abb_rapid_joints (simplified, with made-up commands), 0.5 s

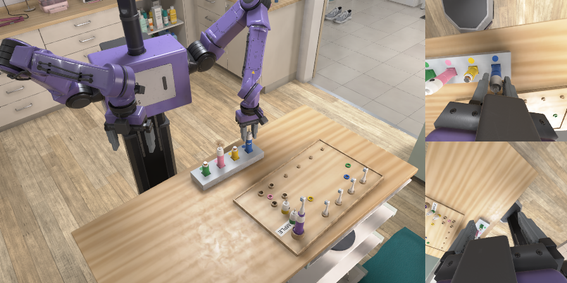R joints 152 29 46 94 109 104 -137, 475 -159 366, 0 0 -100, -57 -82 0, 94. L joints 167 43 -4 138 -53 -52 -133, 347 302 111, 0 0 -100, 14 99 0, 33. Torso joints 787. Base. Camera 1244 -270 1004, -69 32 -65, 46 89 -5
T_ROB_R: MoveAbsJ [152.4,28.5,45.6,93.8,108.5,103.9,-136.7], v10, fine, tool0;
T_ROB_R: g_MoveTo 94.0;
T_ROB_L: MoveAbsJ [166.5,42.9,-3.8,137.5,-53.0,-51.8,-132.6], v10, fine, tool0;
T_ROB_L: g_MoveTo 32.8;
Set_torso [786.5];
Set_base [0.0,0.0,0.0];

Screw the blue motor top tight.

T_ROB_R: MoveAbsJ [152.4,28.6,45.5,93.8,108.5,103.8,-136.7], v10, fine, tool0;
T_ROB_L: MoveAbsJ [165.3,30.1,-5.7,137.6,-43.0,-40.2,-100.3], v150, fine, tool0;
Set_base [0.0,-0.1,0.0];
